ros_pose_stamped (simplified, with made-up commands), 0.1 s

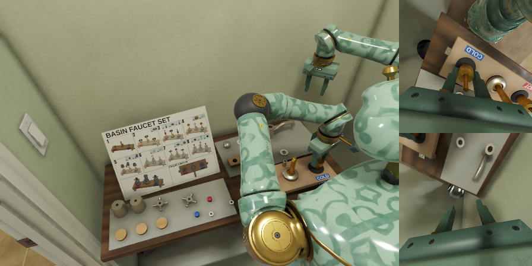R 595 -191 1080, 0 0 -100, 76 65 0, 49. L 363 -98 945, 0 0 -100, -32 95 0, 35. Base. Camera -97 381 1675, 71 -9 -70, -23 -97 -10
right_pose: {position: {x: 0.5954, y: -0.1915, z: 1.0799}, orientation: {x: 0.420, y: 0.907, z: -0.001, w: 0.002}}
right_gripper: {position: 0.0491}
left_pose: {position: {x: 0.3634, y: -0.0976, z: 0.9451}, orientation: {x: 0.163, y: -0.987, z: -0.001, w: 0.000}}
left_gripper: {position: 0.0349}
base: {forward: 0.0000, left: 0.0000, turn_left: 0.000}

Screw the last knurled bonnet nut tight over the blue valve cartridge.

right_pose: {position: {x: 0.5949, y: -0.1919, z: 1.0801}, orientation: {x: 0.420, y: 0.907, z: -0.001, w: 0.002}}
left_pose: {position: {x: 0.3626, y: -0.0993, z: 0.9436}, orientation: {x: -0.085, y: -0.996, z: 0.003, w: -0.001}}
left_gripper: {position: 0.0250}
